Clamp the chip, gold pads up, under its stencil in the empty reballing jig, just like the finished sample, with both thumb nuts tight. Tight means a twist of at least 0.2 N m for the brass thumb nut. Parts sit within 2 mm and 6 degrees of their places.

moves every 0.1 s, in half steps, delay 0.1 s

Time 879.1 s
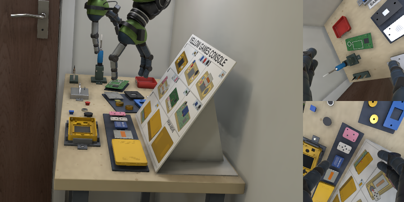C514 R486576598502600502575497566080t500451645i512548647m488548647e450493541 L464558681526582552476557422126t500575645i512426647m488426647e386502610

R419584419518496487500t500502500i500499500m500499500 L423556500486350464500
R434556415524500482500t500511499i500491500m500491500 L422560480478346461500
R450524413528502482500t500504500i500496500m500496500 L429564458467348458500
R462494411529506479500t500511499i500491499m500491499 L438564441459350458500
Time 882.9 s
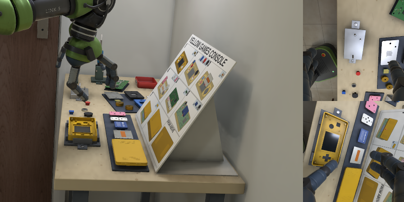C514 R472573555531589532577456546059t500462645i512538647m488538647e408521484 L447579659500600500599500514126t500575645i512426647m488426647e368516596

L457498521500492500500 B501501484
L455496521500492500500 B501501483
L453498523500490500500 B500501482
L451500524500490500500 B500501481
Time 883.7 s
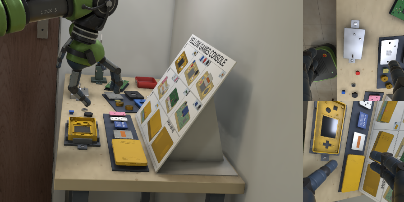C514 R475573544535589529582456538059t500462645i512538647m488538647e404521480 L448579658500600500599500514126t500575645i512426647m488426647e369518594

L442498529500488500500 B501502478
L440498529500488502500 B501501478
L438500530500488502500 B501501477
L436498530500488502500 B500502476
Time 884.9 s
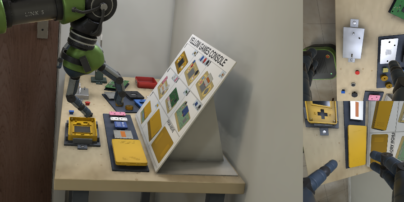C514 R478573521540589520588456519059t500462645i512538647m488538647e394521474 L448579658500600499599500513126t500575645i512426647m488426647e374520590

L430498533502486502500 B501502474
L430498533500486500500 B501502475
L430498535500486500500 B501502475
L432500535500486500500 B501501475
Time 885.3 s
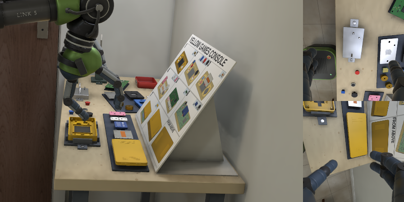C514 R478573513541589517589456513059t500462645i512538647m488538647e391521472 L448579658500600500599500513126t500575645i512426647m488426647e377520588

L432500533500486500500 B501501474
L432498533500486500500 B501501475
L432498533502488500500 B501502475
L434498534502488502500 B501502476
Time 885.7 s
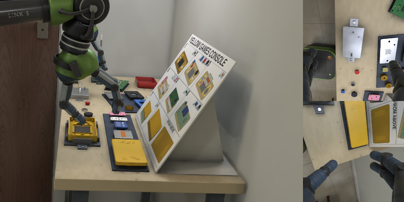C514 R477573505542589514590456506059t500462645i512538647m488538647e387521471 L449579658501600500599499513126t500575645i512426647m488426647e380521586

L434500532500488502500 B501502476
L436498532500488502500 B500501477
L436498532500486500500 B500501477
L438498530500486500500 B501501477
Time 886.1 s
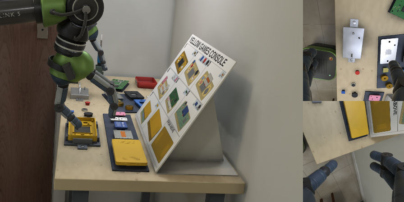C514 R476573497543589511590456500059t500462645i512538647m488538647e384521470 L448579658500600500599500513126t500575645i512426647m488426647e382521584

L440498529500488500500 B501502477
L442498529500488500500 B501502478
L442498529500488500500 B501501479
L444500529500488500500 B501501480
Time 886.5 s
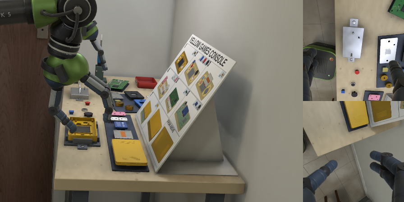C514 R474573490544589508590456494059t500462645i512538647m488538647e381521469 L449579658500600499599500513126t500575645i512426647m488426647e385521582

L445498527500490502500 B500501481
L447498526502490502500 B500501482
L449498526502490502500 B501501482
L453498523500490500500 B501501483
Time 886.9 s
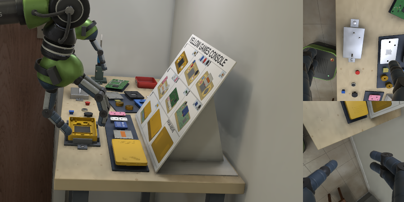C514 R472573485544589506589456489059t500462645i512538647m488538647e378521468 L448579658500600500599500513126t500575645i512426647m488426647e388521581

L457498523500492500500 B501501484
L457498521500492500500 B500501485
L459498520500492500500 B500501485
L460498518500492500500 B500501486
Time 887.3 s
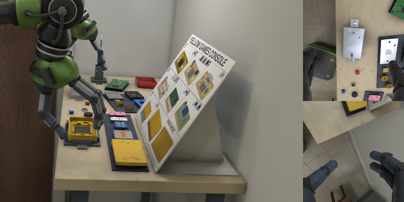C514 R471573480545589504589456485059t500462645i512538647m488538647e375521468 L448579658500600500599500513126t500575645i512426647m488426647e390521579

L462498518 B501501487
L466500515500494500500 B501501489
L470500515500494500500 B500501490
L474500514500494500500 B500501491
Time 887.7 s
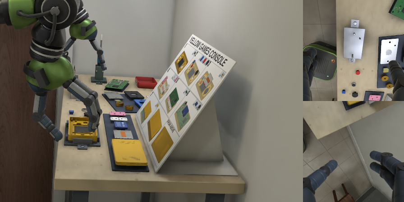C514 R469573477545589502588456481059t500462645i512538647m488538647e374521468 L448579658500600500599500513126t500575645i512426647m488426647e392521579

L476498512 B500500491
L477498510500496500500 B501500492
L479498509 B500500494
L483498507502496502500 B500501495
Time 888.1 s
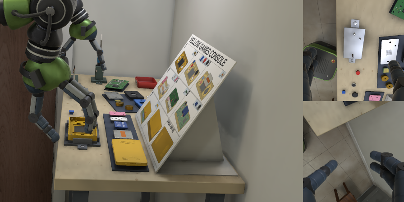C514 R468573474545589501588456479059t500462645i512538647m488538647e372521468 L448579658500600499599500513126t500575645i512426647m488426647e394521578

L487498506 B500500496
L488498504 B501500497
L492498503500498500500
L494498501
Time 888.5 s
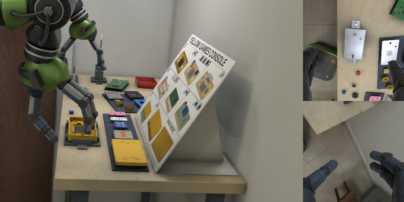C514 R468573473545589501587456479059t500462645i512538647m488538647e372521468 L447579658500600500599500514126t500575645i512426647m488426647e394521577

hold
hold
hold
hold
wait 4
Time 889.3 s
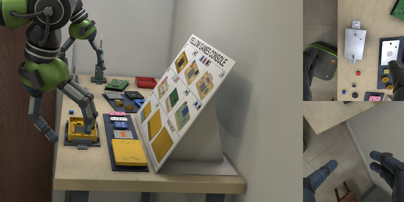C514 R468573473545589501587456479059t500462645i512538647m488538647e372521468 L447579659500600500599500514126t500575645i512426647m488426647e394521578

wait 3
L508500501t500495500i500505500m500505500
L520502501500498500500t500488500i500512500m500512500
L539506504500496500500t500488500i500512500m500512500
L558510507500494500500t500489500i500511500m500511500
L580516510500490500500t500489500i500511500m500511500
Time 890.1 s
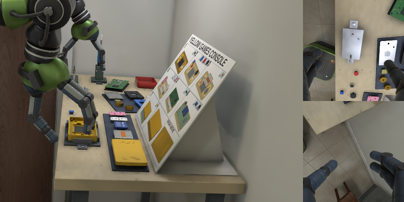C514 R468573473545589501587456479059t500462645i512538647m488538647e372521468 L451580659500600500599500515108t500563646i512438647m488438647e395521580

L599520513500488498500t500489500i500511500m500511500
L614522517502486498500t500489500i500511500m500511500
L624524517502486498500t500489498i500511497m500511497
L626530517502486498500t500489494i500511493m500511493
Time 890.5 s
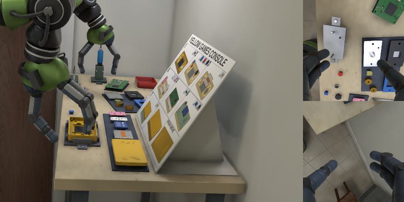C514 R468573473545589501587456479059t500462645i512538647m488538647e372521468 L467583662499600500598501522081t500550646i512452647m488452647e402520588

L622536516500488498500t500488488i500513487m500513487
L607540512500488498500t500490492i500506497m500506497
L589540511502490498500t500488497i500508499m500508499
L568536506502492498500t500497493i500503493m500503493
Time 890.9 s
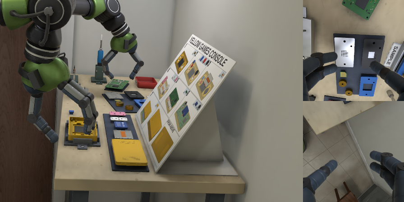C514 R468573473545589501587456479059t500462645i512538647m488538647e372521468 L485589664499600499596501529053t500535636i512465638m488465638e413516597

L547528505t500494498i500506497m500506497
L527518502t500504497i500497497m500497497
Lt500499498i500500499m500500499
Lt500490494i500508496m500508496
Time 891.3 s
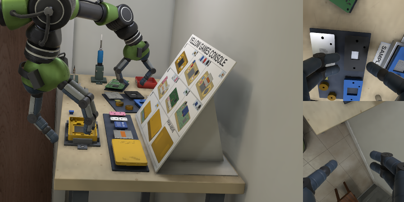C514 R468573473545589501587456479059t500462645i512538647m488538647e372521468 L493594665500600500595500531046t500532632i512469634m488469634e418514601

Lt500500499i500500499m500500499
Lt500505499i500497498m500497498
hold
hold
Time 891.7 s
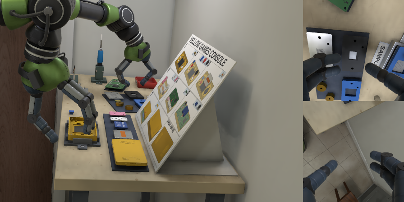C514 R468573473545589501587456479059t500462645i512538647m488538647e372521468 L494594665500600500595500531045t500531630i512470632m488470632e418514601

L498510498500498500500t500501500
L498524498
L500534498
L500536498
